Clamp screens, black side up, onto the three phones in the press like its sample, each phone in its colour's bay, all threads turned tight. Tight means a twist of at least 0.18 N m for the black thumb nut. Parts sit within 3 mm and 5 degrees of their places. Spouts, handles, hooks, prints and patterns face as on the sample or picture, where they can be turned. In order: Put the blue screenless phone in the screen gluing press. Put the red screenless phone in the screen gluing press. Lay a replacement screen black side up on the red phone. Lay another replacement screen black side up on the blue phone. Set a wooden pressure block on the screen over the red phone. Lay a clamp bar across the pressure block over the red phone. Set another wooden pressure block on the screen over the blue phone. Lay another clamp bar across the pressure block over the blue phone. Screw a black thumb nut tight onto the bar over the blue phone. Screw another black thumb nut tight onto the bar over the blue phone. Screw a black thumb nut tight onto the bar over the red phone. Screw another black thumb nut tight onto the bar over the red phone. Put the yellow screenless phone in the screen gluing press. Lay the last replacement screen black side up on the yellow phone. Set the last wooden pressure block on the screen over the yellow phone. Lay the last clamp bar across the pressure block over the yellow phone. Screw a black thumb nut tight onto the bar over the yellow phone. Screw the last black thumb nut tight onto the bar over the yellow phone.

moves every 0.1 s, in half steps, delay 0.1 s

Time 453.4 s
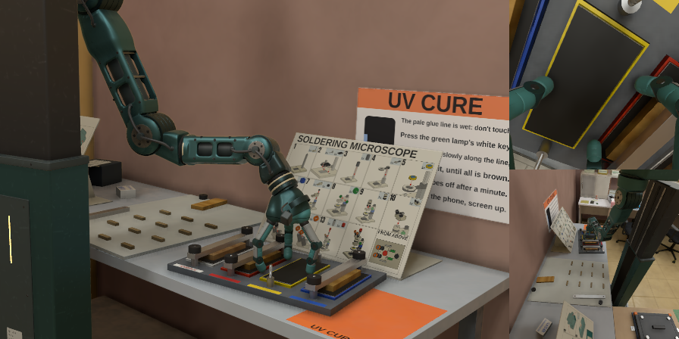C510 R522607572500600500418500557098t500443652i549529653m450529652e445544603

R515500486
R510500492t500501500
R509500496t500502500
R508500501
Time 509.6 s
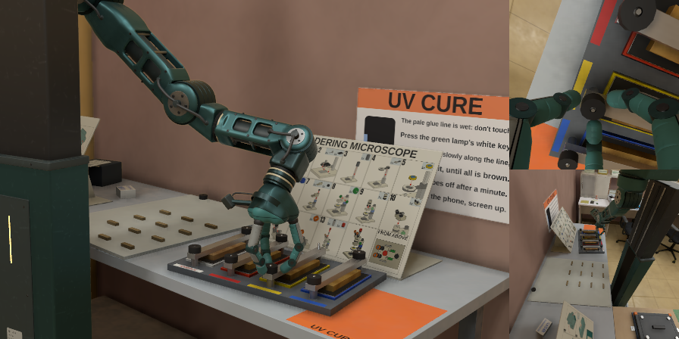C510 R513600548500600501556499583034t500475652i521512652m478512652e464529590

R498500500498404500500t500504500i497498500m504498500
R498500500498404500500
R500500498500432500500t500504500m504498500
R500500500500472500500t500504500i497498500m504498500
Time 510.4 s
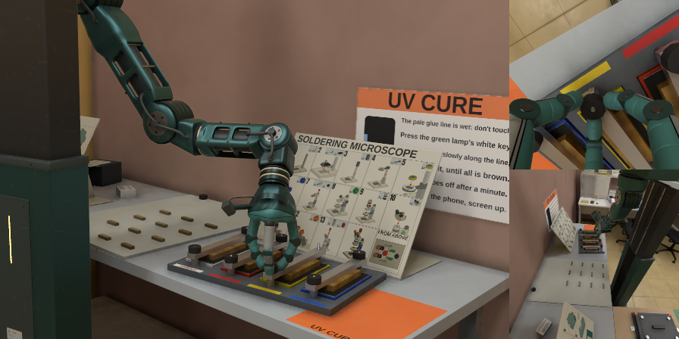C510 R513600548500600500522500598026t500477653i518510652m483510653e456536594

R500500500500586500500t500525487i474485482m528484480
R500500500500584502500t500524487
R500498500500562502500i475485483
R498496500500530500500m526484482
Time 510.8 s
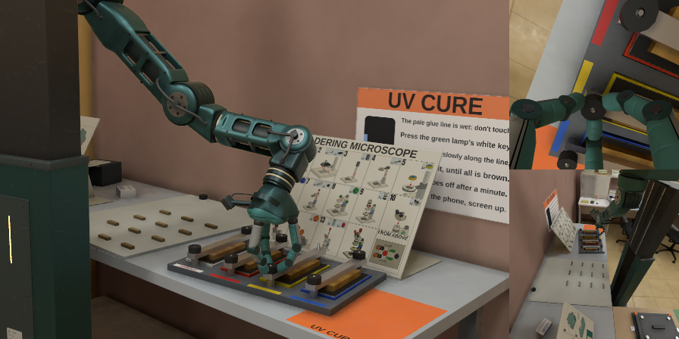C510 R513601548500600500572500569021t500480652i516509651m485509651e467526588

Rt500522488m526484482
Ri475485483m526484482
hold
hold
R500498502500500500500t500515493i483490490m518489489
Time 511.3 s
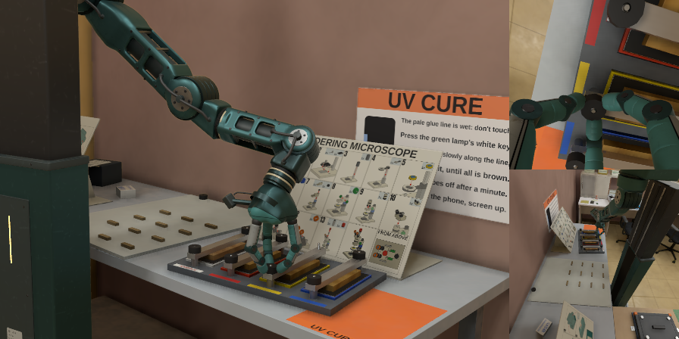C510 R513601548500600500576500565021t500480652i516509651m484509652e469522587

Rt500504499i496497498m505497498
R500496502t500499500i501500500m499500500
R500494502500504500500t500499500i501501500m499501500
R500488500t500499500i501501500m499501500
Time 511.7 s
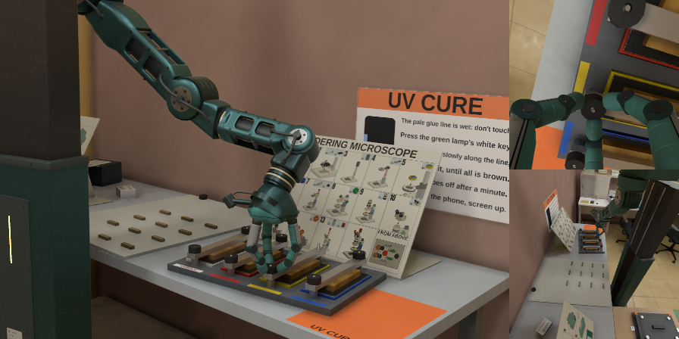C510 R513600548500600500575500566024t500479652i517510652m483510652e469523587

R500478500t500498499i502501499m499501499
R500470502500496500500t500496499i504502500m495503500
R499466508500488500500t500497500i503501501m497502500
R503462519500478500500
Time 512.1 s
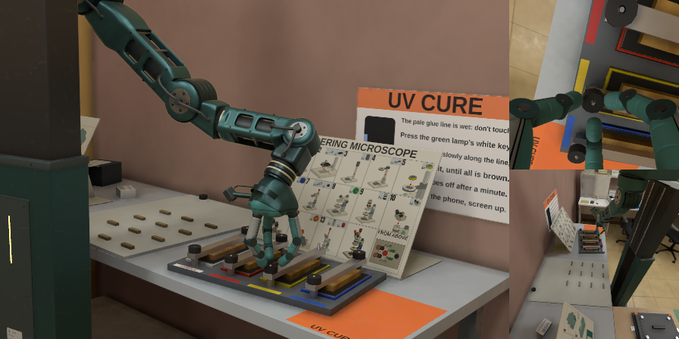C510 R513595548500600500575500566031t500475652i520512651m480512652e467526588

R504462533502472500500
R506466548502466498500i501500500m499500500
R508470558502462498500
R506478566502460498500
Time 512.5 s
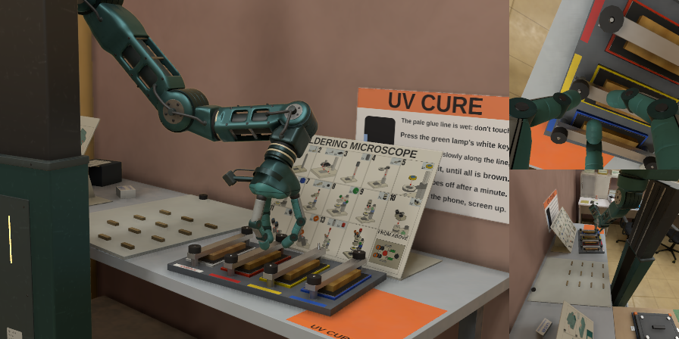C510 R514589554501600501562499578033t500474652i521512652m479512652e463531593

R505482572503460496500
R501488573503462496500
R501490575503462496500
R498494577503460496500
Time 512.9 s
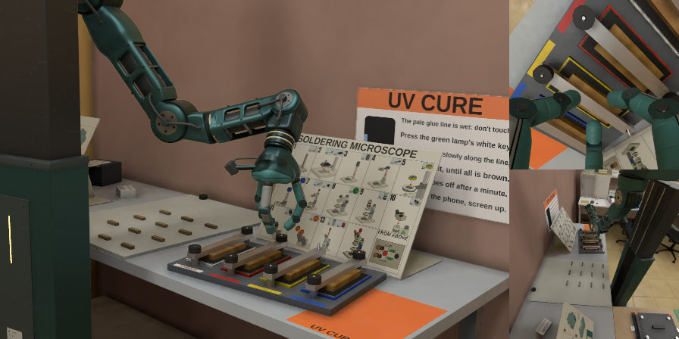C510 R515584571503600503534497594034t500474652i522513652m478512652e456539604

R498496581503462494500
R492498592503462492500
R487500605506464491500
R483500619506464491500
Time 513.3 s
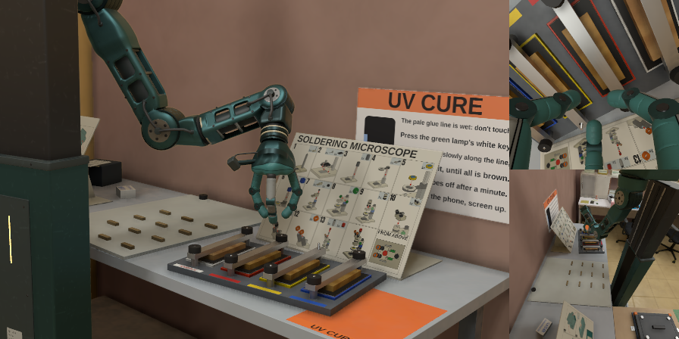C510 R514584589506600505507494600034t500474652i522513652m478512652e447544612

R479500628506464491500
R475500630506462491500
R471500629506462491500
R469500625504462491500
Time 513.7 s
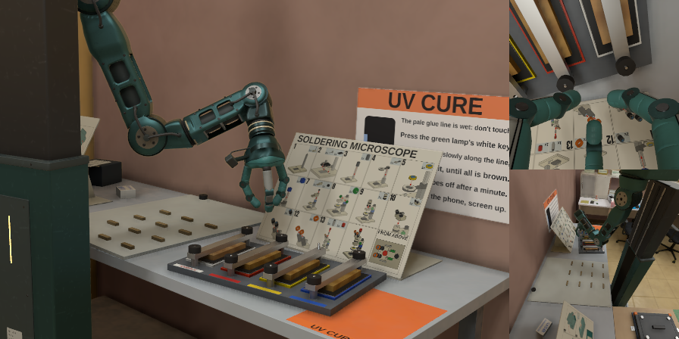C510 R509584615510599511480491598034t500474652i522513652m478512652e437548619

R469500625504464489500
R469498625502462488500
R469498625502462490500
R469498625499462492500
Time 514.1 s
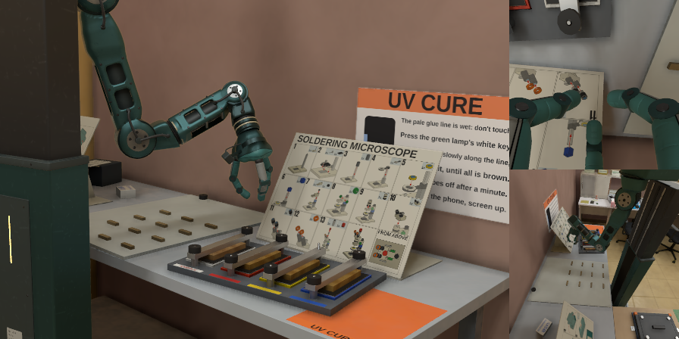C510 R504583638514598515457493590034t500474652i522513652m478512652e431550623

R469498628499462492500
R468496630499462492500
R468496630499464492500
R465496628497466491500
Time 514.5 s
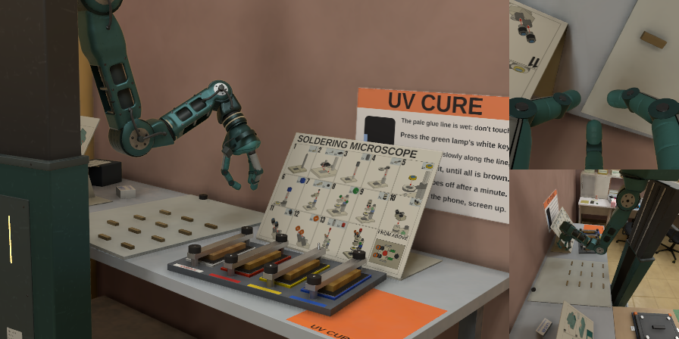C510 R497583665516597518434497575034t500474652i522513652m478512652e428549629

R461496627497466491500
R457494626497468493500
R453494626497468495500
R449492625497470495500
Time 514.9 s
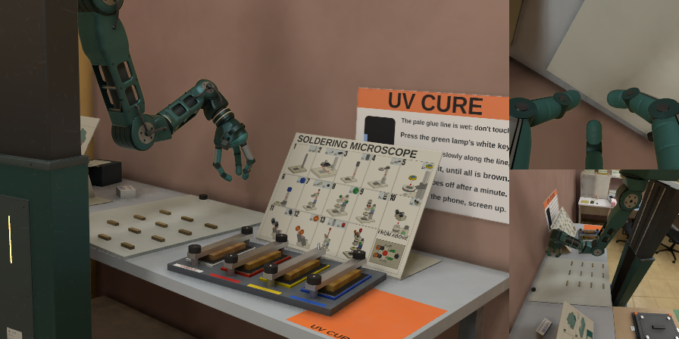C510 R488582694517597519417504555034t500474652i522513652m478512652e428546643

R443492622497472493500
R436492619497472493500
R433490612497472495500
R433488602497474495500
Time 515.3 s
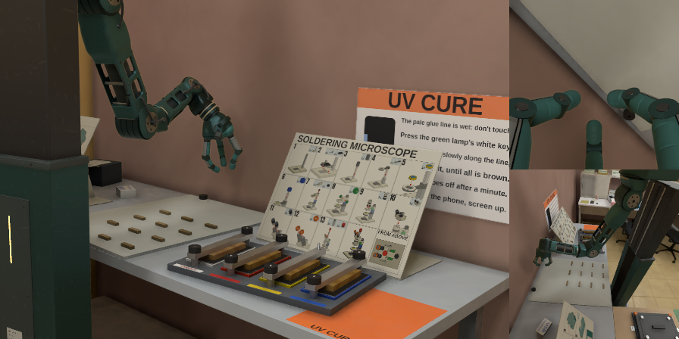C510 R478580716518597519408509539034t500474652i522513652m478512652e427542653

R437488588497478495500
R445488569498484498500
R454488555500490500500
R467490537
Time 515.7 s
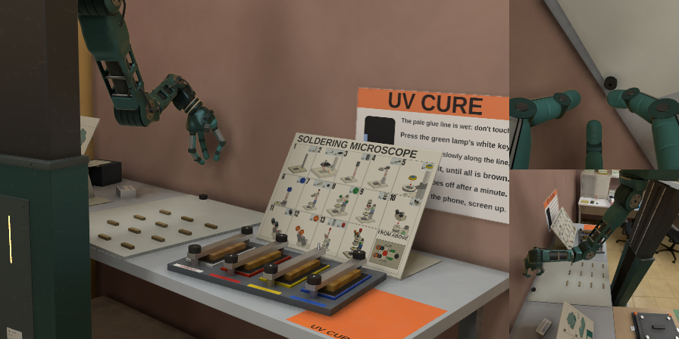C510 R463578737517597519403513523034t500474652i522513652m478512652e422534667

R480492523500498500500
R490496510
hold
R500500500
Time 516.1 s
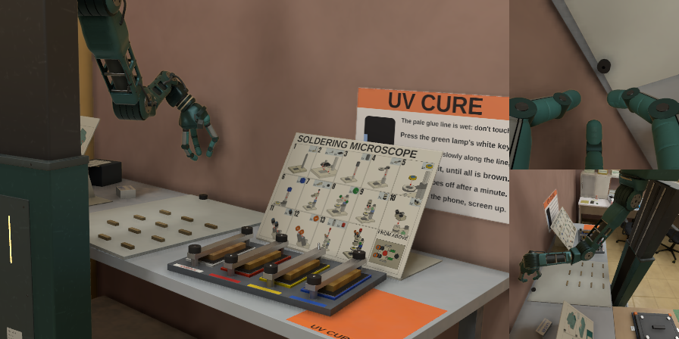C510 R459576741517597519403513521034t500474652i522513652m478512652e421532669

hold
hold
R500508500e500510500
R500524500e500526500
R500542498e500540500
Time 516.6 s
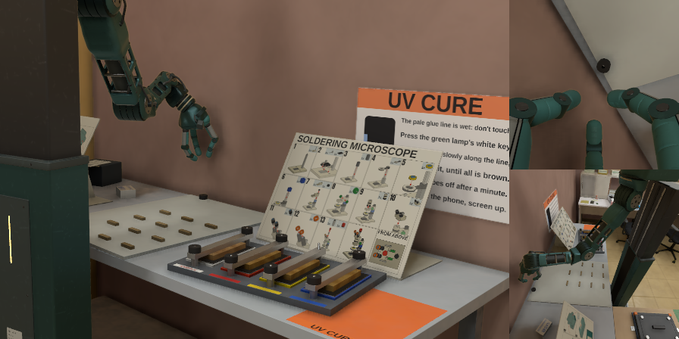C510 R459579741517597520403513521034t500474652i522513652m478512652e421535669

R502552500e500544498
R502554500e500544498
R500548500e500544500
R500542500e500544500
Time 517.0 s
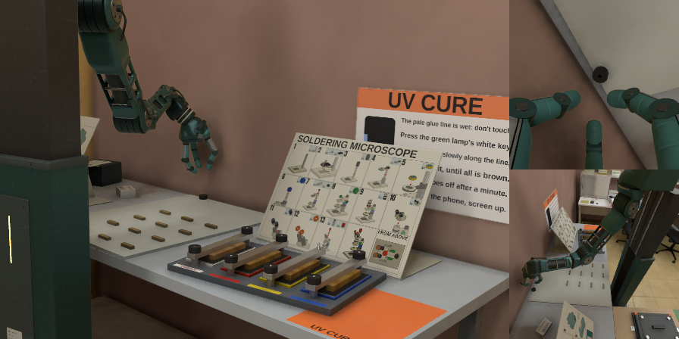C510 R459588741517597519403513521034t500474652i522513652m478512652e421541669

R500540500e500544500
R500534500e500544500
R500522500e500532500
hold
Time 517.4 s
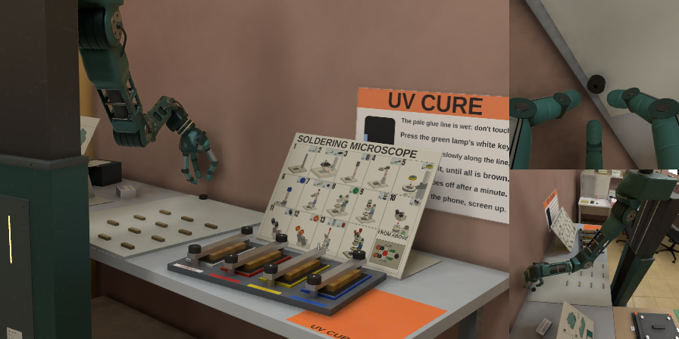C510 R459596741517597519403513521034t500474652i522513652m478512652e421551669

R500498500
hold
hold
R500502500
R503506505
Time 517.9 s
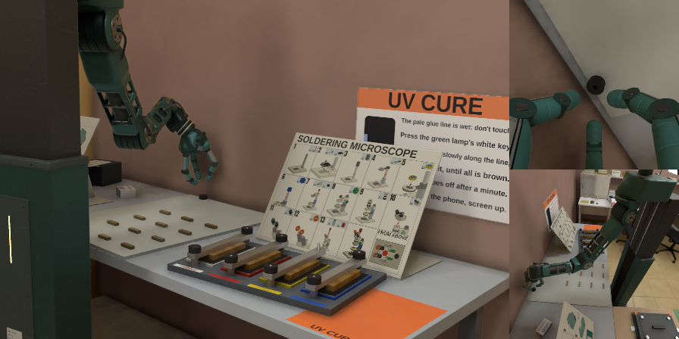C510 R459596741517597519403513521034t500474652i522513652m478512652e421552669

R508510510
R510524510
R508536510
R505544505
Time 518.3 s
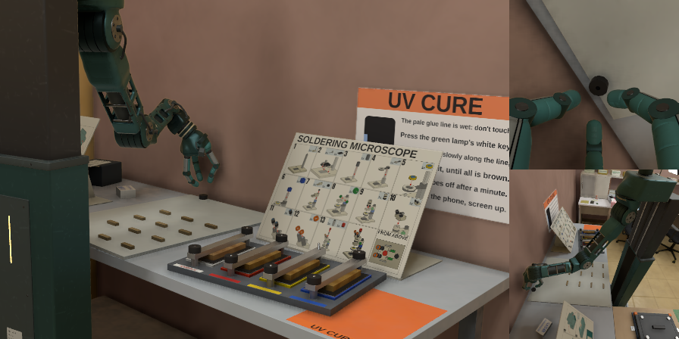C510 R461599742517597519403513521034t500474652i522513652m478512652e421551671

R502544502
R500536500
R498524500
R496510497
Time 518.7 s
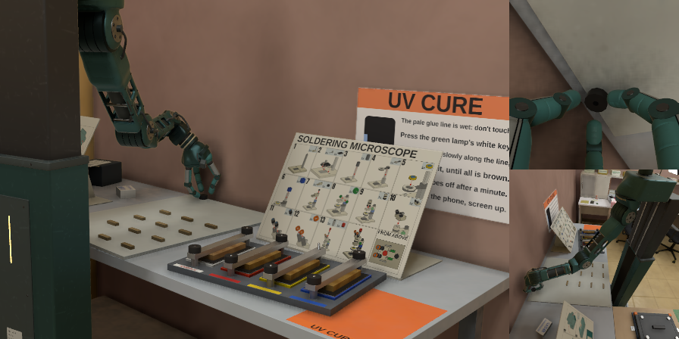C510 R461608743517597519403513521034t500474652i522513652m478512652e422551671

R494504491
R488500486
R485500481
R483500481
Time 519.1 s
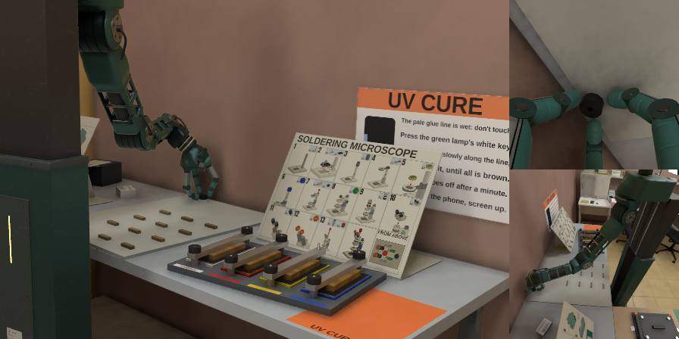C510 R460609742517597519403513521034t500474652i521512652m478512652e421552669

R483500481
R486500485
R490500490t500498500i503501500m498501500
R495492495493500507500
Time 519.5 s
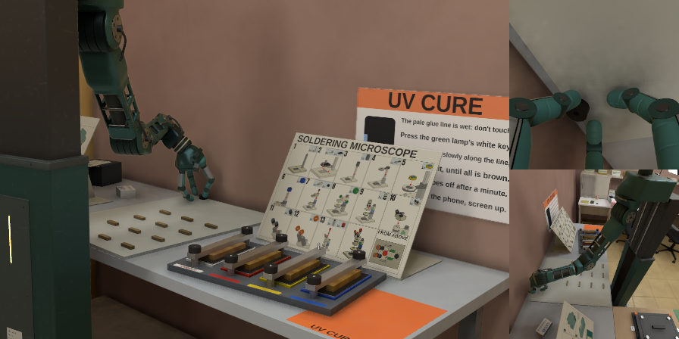C510 R456608738517597520403513521034t500474652i522512652m478513652e419556665

R500486500485500514500m498501500
R505482505483500517500
R505488505481500517500
R505490505481500515500
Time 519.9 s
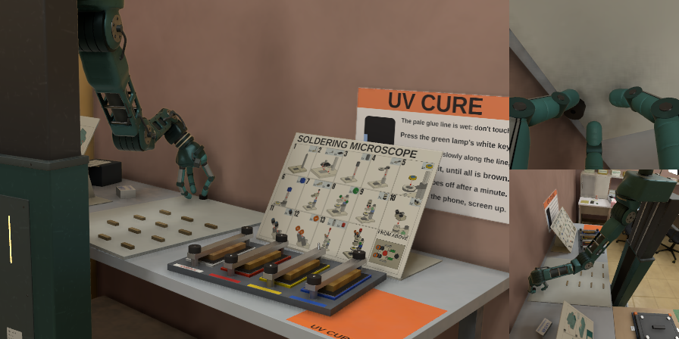C510 R456607737510599512402507520038t500473652i524514652m476514652e421552669

R503492505483500515500
hold
R502498500495500503500
hold
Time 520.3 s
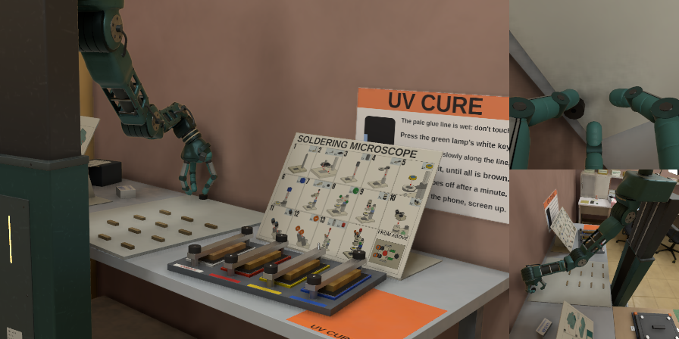C510 R457605738500600501402500520039t500473652i524514652m476514652e425545677

hold
R503500505502500498500t500502500i498499500m502499500
R506500509507500495500m502499499
R512500514510500492500t500505499i493496498m507496498
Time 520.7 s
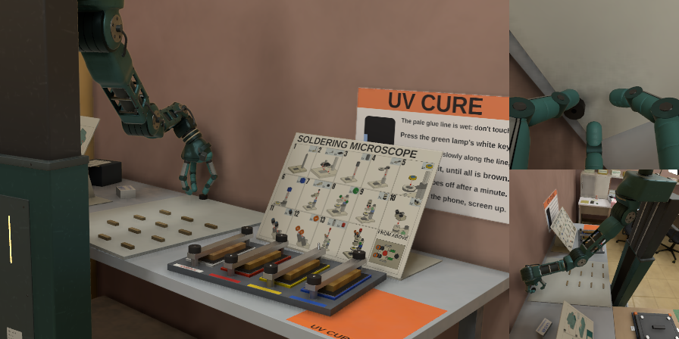C510 R457605738500600500402500520038t500473652i524514652m476514652e425544677

R515500517512500488500t500501500i499500500m501500500
R515500517517500485500t500504499i495497499m505497499
R514502515521500484500t500499501i502501502m498501502
R508506510519500485500i502501501m498501501
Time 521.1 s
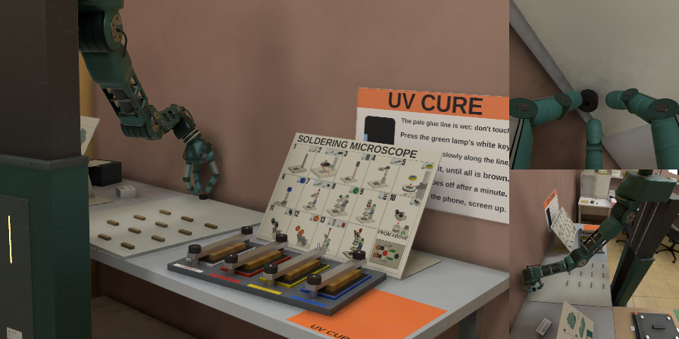C510 R460605742510599511402507520029t500477652i520511651m481511651e423548674

R503510505515500486500
R500516502
R498518500
R498514498
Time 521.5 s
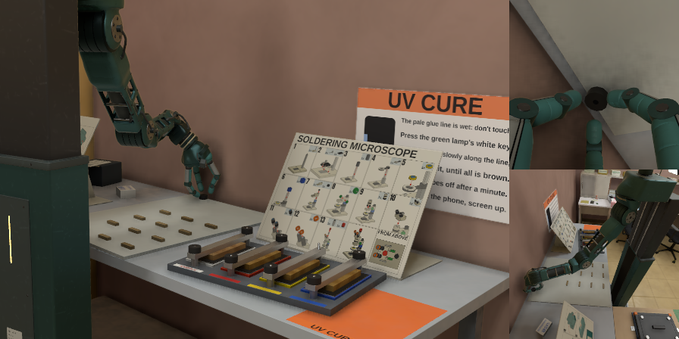C510 R461607743517597520403513521033t500475653i522513652m478512652e422551671

R493506493
R488500486
R483500481
R484500479
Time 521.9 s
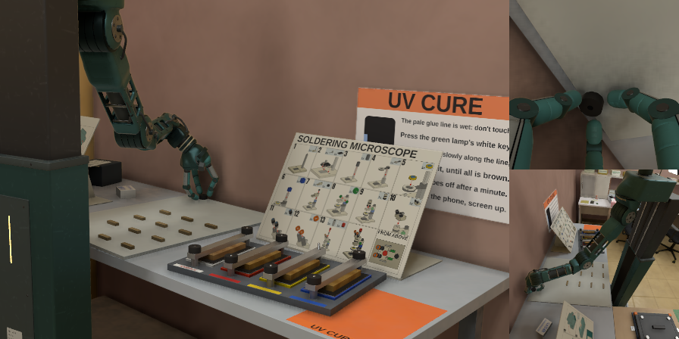C510 R460609742517597519403513521033t500475653i522513652m478513652e421552670

R483500481
R486500485
R492498490t500497500i502501500m498501500
R497492495493500507500
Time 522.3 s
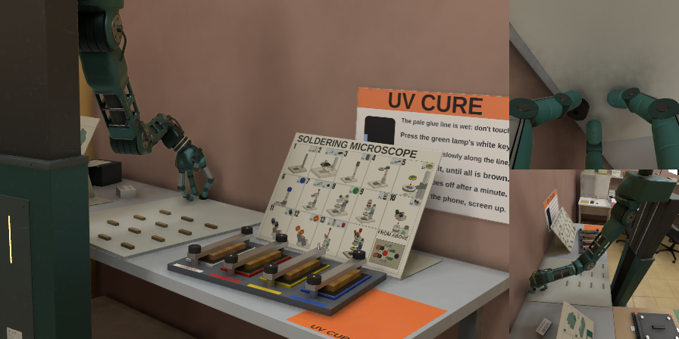C510 R456608738517597520403513521034t500475653i522513652m478513652e419556665

R500486500485500514500i502501500m498501500
R505484505483500515500
R505488505483500515500
R505490505481502517500
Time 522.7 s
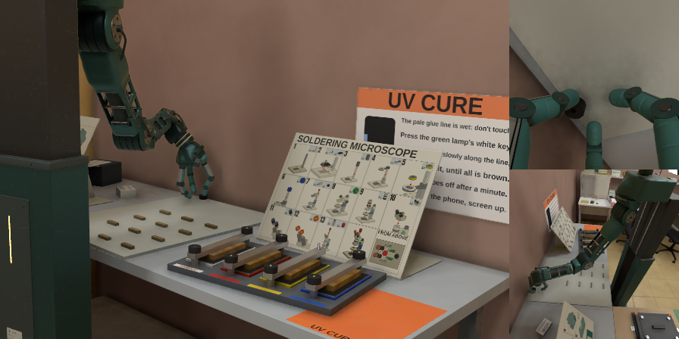C510 R456606738510599512402507520038t500473653i524514652m476514652e421552669

R503490505483500515500
R502494502490500510500
hold
hold
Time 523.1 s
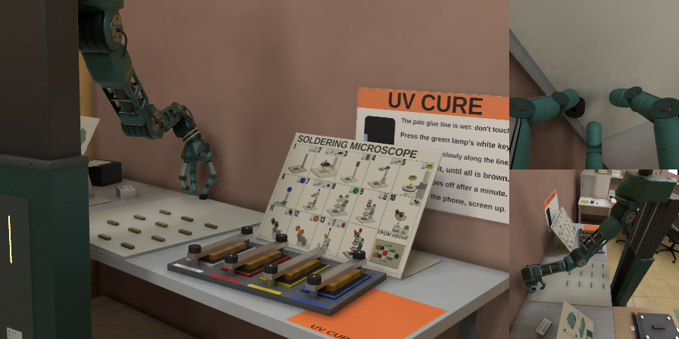C510 R457605738500600501402500520039t500472653i524514652m476514652e425545677

R504500503503500496500t500502500i498499500m502499500
R507500507505500495500t500504499i496498499m504498499
R512500514508500491500t500502500i498499500m502499500
R515500517512500488500t500503499i496498499m504498499
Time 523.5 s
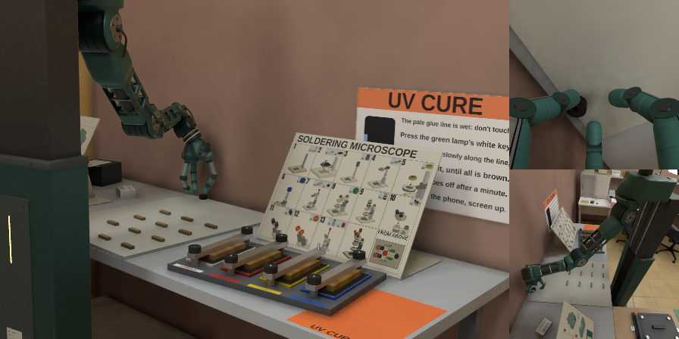C510 R457605739501600502402501520035t500474652i523513652m478513652e425545677

R515502517517500485500t500499500i500500501m499500500
R514502515519500483500
R508506510519500483500
R503510505515500486500
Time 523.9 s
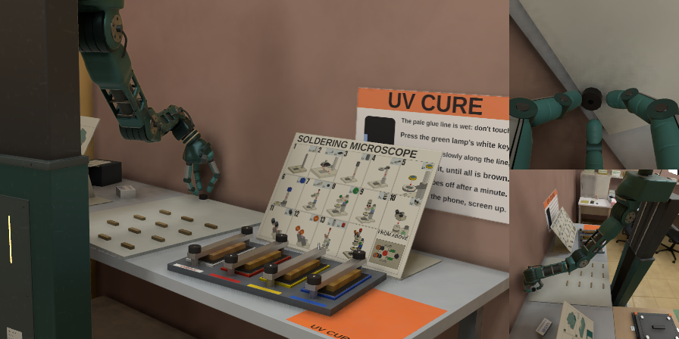C510 R461605743511599513403508521033t500475652i521512653m479512652e423547674

R502516500
R500518500
R497514495
R493506493
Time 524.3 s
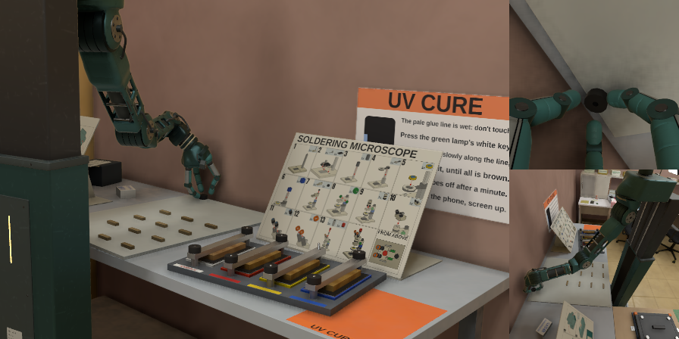C510 R461608743517597519403513522034t500474652i522512653m478513652e422550671

R488500486
R485500481
R483500481
R483500481
